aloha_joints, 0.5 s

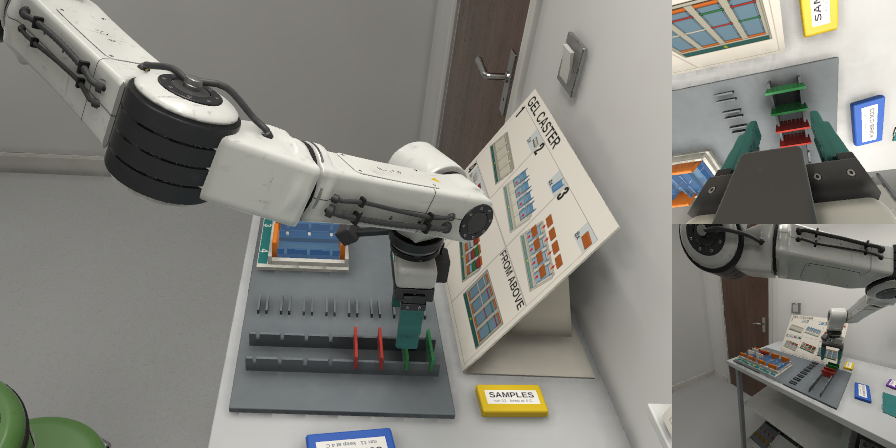R joints 57 86 -113 85 -92 67 -151, 811 -122 85, 0 0 -100, -1 -100 0, 72. Torso joints 558. Base. Camera 686 -802 707, 3 82 -57, 100 0 5
[0.999, 1.503, -1.969, 1.482, -1.608, 1.167, -2.632, 0.76, 0.558, 0.000, 0.000, 0.000]

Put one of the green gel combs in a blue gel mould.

[0.999, 1.479, -1.981, 1.438, -1.613, 1.151, -2.669, 0.76, 0.558, 0.000, 0.000, 0.000]
